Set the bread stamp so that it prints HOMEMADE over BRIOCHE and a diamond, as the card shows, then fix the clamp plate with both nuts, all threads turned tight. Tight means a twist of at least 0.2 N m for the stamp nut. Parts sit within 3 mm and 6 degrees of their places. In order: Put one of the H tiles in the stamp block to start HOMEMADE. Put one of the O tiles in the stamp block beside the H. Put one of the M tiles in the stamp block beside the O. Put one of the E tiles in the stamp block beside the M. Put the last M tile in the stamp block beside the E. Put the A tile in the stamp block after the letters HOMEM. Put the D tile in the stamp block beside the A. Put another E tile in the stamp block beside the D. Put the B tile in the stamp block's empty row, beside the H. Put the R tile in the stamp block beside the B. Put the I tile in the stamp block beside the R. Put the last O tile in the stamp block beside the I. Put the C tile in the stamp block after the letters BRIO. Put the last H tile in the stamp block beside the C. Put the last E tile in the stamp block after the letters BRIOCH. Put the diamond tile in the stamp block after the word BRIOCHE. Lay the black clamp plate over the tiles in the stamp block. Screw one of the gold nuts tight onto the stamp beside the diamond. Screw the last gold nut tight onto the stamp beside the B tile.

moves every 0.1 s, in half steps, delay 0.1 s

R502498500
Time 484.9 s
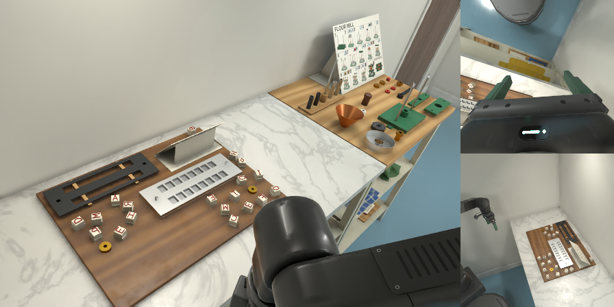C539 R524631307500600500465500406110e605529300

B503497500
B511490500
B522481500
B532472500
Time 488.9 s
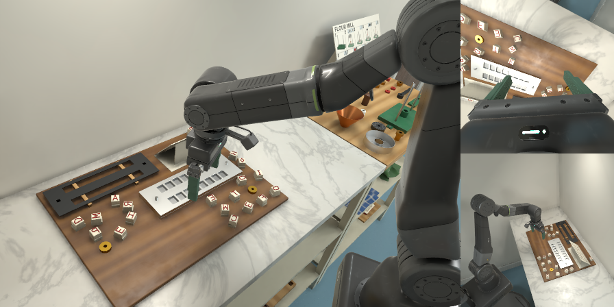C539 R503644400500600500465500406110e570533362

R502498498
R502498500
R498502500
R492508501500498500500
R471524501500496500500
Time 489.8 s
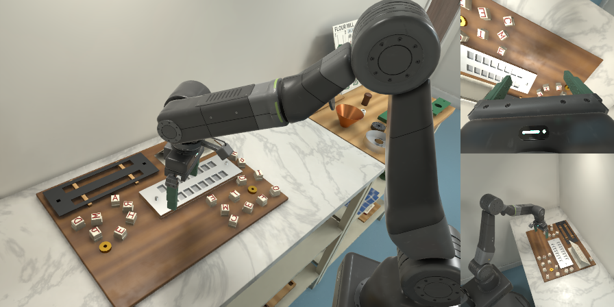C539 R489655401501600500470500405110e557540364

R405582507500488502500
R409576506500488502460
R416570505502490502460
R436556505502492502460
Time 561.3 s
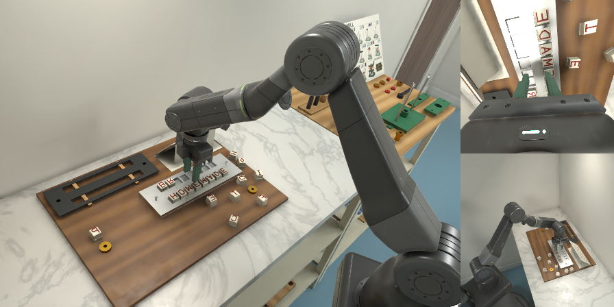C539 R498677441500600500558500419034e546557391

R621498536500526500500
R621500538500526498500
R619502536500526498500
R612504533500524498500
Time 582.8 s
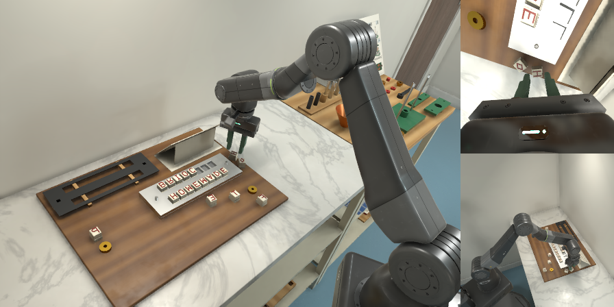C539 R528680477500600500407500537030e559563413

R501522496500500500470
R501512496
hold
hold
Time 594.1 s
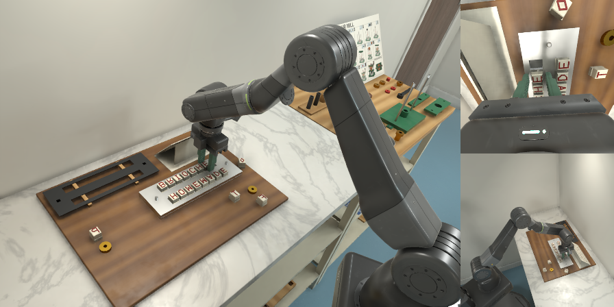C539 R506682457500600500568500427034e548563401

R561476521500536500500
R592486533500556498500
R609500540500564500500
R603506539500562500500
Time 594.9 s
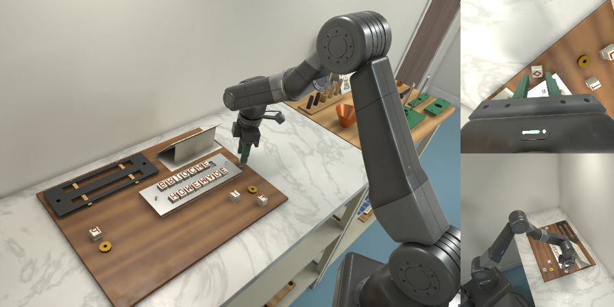C539 R533679468500600499515499401034e562557408

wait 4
R501498496
hold
hold
hold
R500508498
R500520498
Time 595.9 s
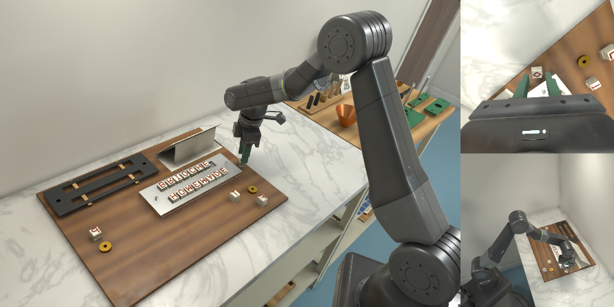C539 R534679468500600499514499401034e563556408

R500526498
R502524498502498500466
R503514496
R500502498500500500500
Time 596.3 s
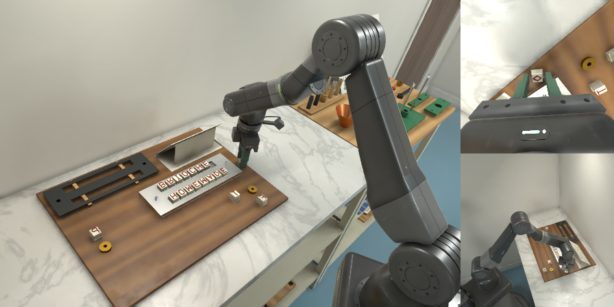C539 R534685468500600500514500401034e561559410

R500498498
hold
hold
R500496498
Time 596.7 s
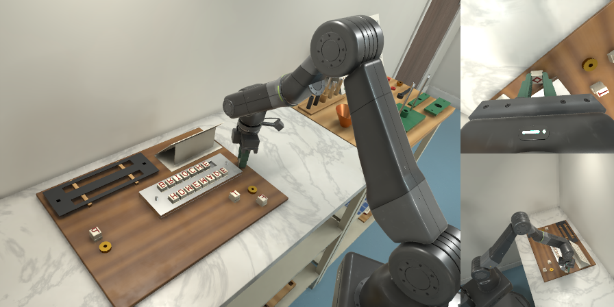C539 R534685468500600500514500401021e561559410

R500490498
R496480497502496500500
R481462492502486500500
R462448485500472500500
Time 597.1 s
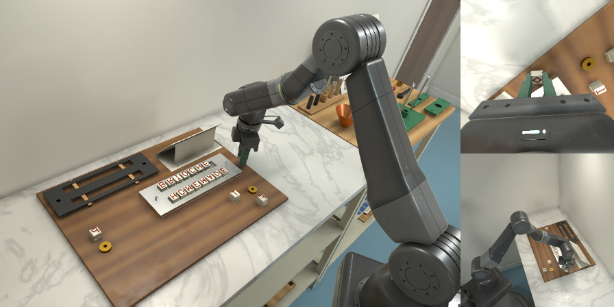C539 R533682468500600500517500401021e561558409

R441456479500456500500
R425474476500446500500
R421494475500444500500
R429504477500448500500
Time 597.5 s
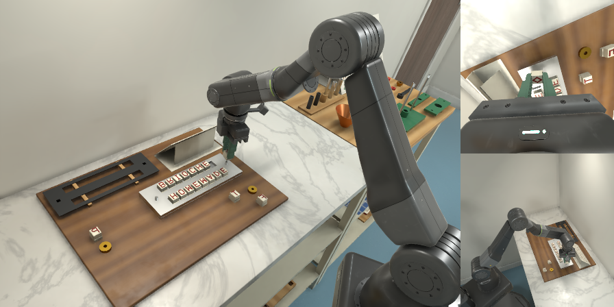C539 R519675464500600500549500413021e558557404

R452506483500464500500
R475504491500482500500
R492500497500492502500
hold
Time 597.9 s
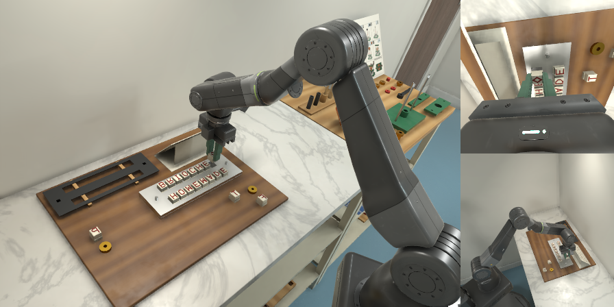C539 R510676461500600500567500426021e552560402

R502498498
hold
R500500498
R500508498
R502518498
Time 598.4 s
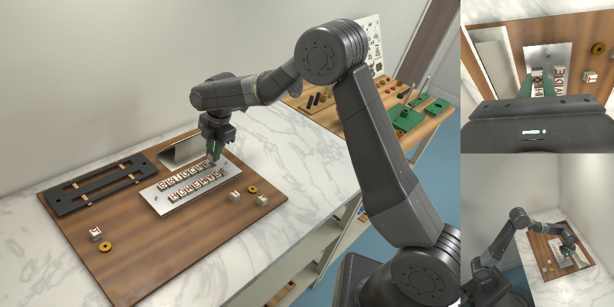C539 R510677462500600500568500427021e552560402

R502522498
R502520498
R501518496
R500516498
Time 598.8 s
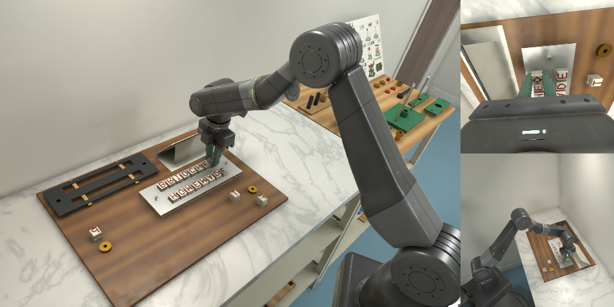C539 R510681462500600500568500427021e550562404

R500508498
hold
hold
R502498498500500500514
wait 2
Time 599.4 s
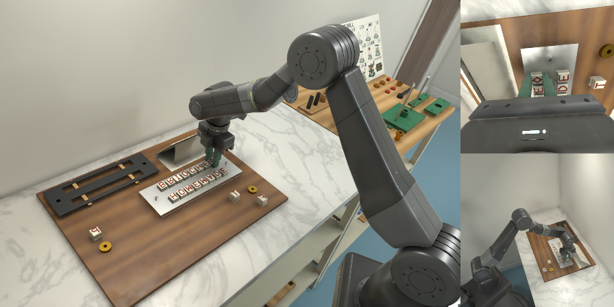C539 R510683462500600500568500427021e550563404

hold
hold
hold
R500496498
R500492498
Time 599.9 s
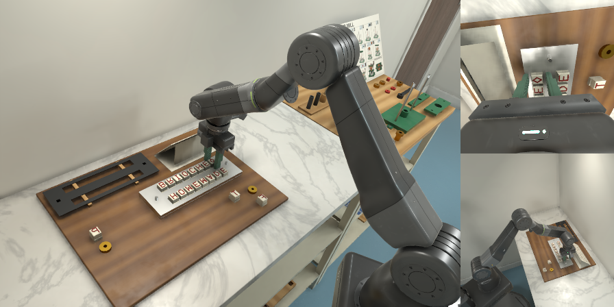C539 R510683462500600500568500426035e550563404

R497484493
R491474484
R474472465
R450478438
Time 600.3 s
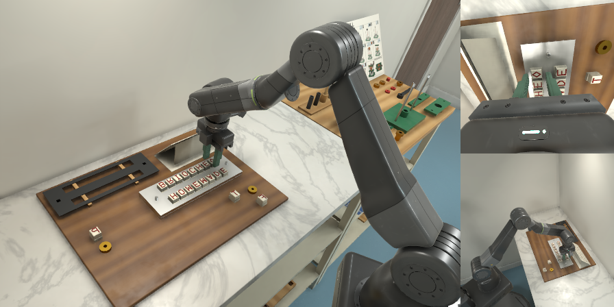C539 R508679460500600500568500426035e550562403

R430488418
R417494412
R409498420
R402498433500500500500
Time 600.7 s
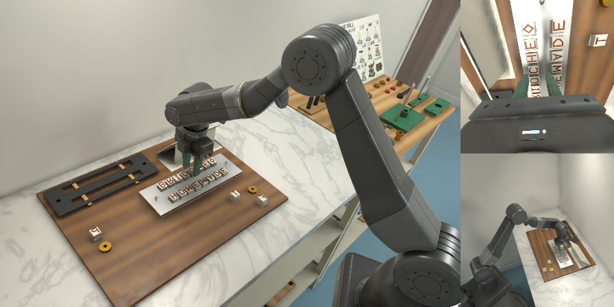C539 R492677443500600500568500426035e544560393

R396498448500500500540
R390498466500500500540
R385500483500500502540
R380502498500500502540
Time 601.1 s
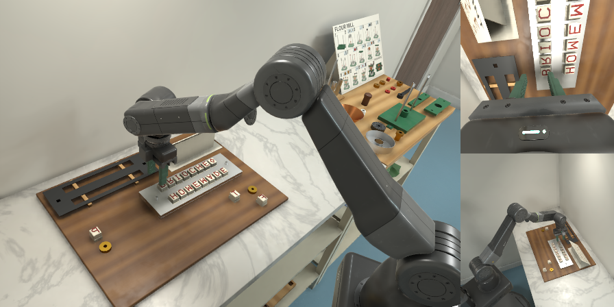C539 R469677434501600500568500426054e533568386

R384504509500500502540
R394508515500500500527
R414508517
R445506512
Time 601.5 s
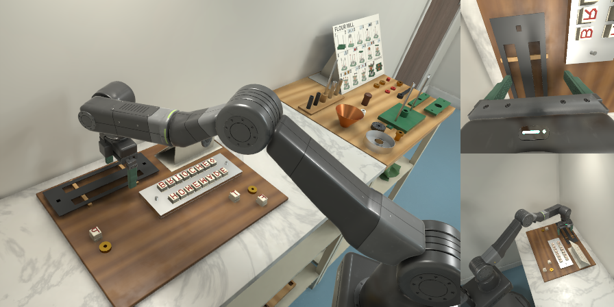C539 R445679436501600500568499426110e520590387

R474500507
R491498502
hold
hold
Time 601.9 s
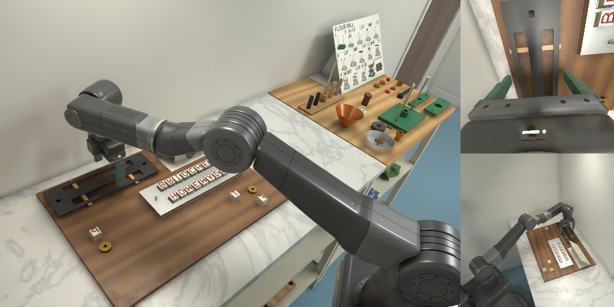C539 R439679437501600500568499426110e516603388

hold
hold
hold
R504498501
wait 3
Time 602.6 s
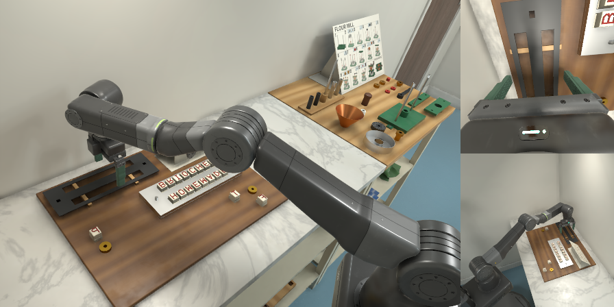C539 R439679438500600500568500426110e516602388

R503510496500498502500
R501522494
R501528494
R501528496500500500460
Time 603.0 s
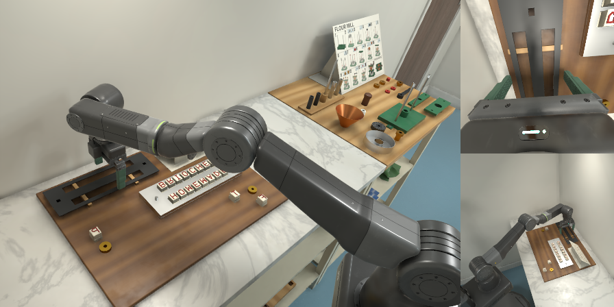C539 R439683437500600500568500427110e516602388

R502518498500500500460
R502506500500500500460
hold
R502498498500500500460
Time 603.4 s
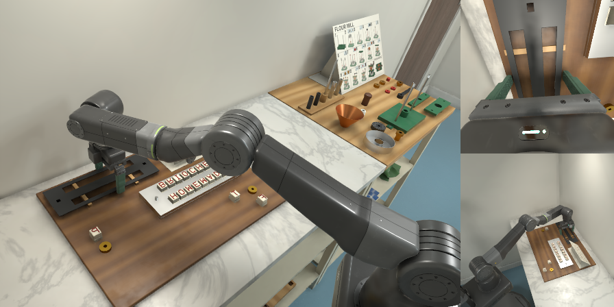C539 R439686437500600500568500427100e515605388

R502498498500500500490
R505496497500500500490
R510490490500500500490
R520480477
R542458449
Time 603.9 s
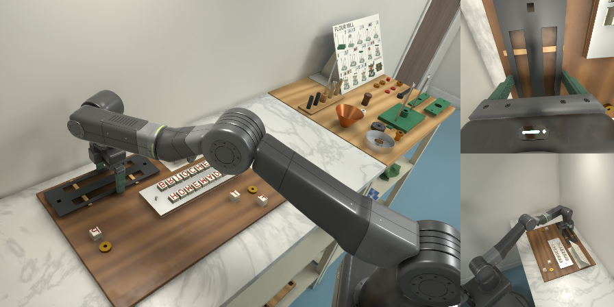C539 R440686436500600500568500427099e515603388

R563440424
R580436409
R590446407
R594466422
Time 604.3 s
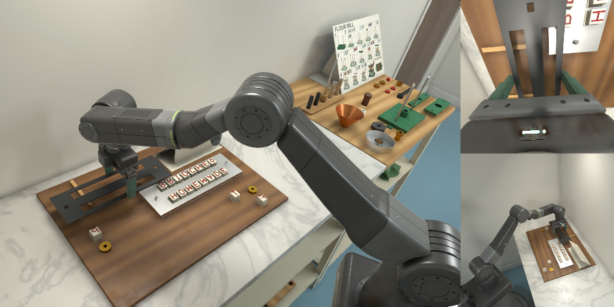C539 R452675422499600500568501427099e524576379

R592484442
R587496469
R584498495
R580498527500502500500
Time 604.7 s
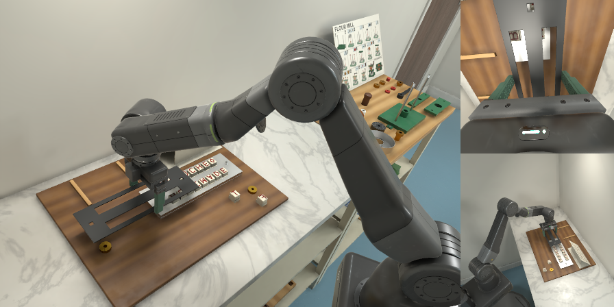C539 R471671409499600500568500427099e536558372

R577498555
R574502583
R571508602
R565522612
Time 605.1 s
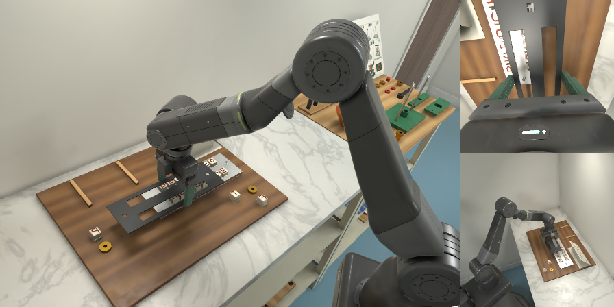C539 R488672420499600500568500427099e544553378

R557532610
R542528583
R524518547
R509506516
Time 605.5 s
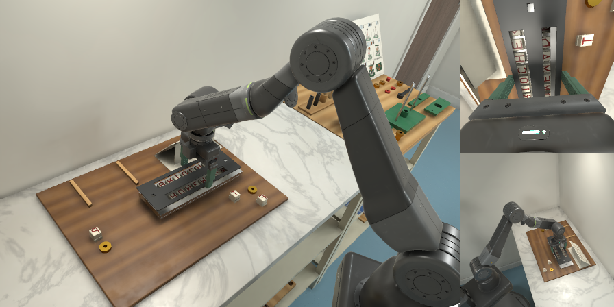C539 R500678442500600499568500426099e547557391

R504500503
hold
hold
R500498498
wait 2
R498498498
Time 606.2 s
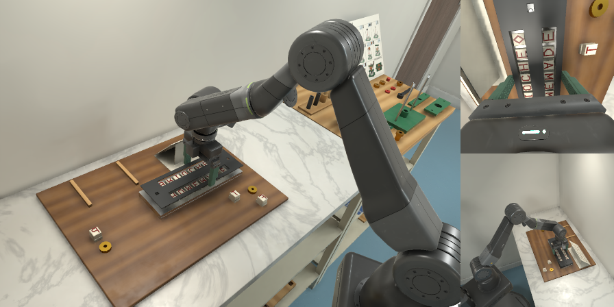C539 R501679444500600500568500426099e547558393

hold
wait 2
R500498498
R502502498
R502504498
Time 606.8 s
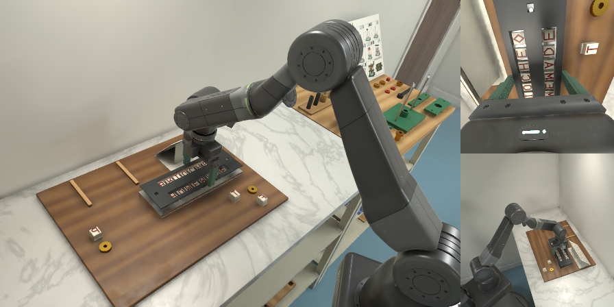C539 R500679444500600500568500426099e547558393

R502506498
R501508496
R501510496
R502508498
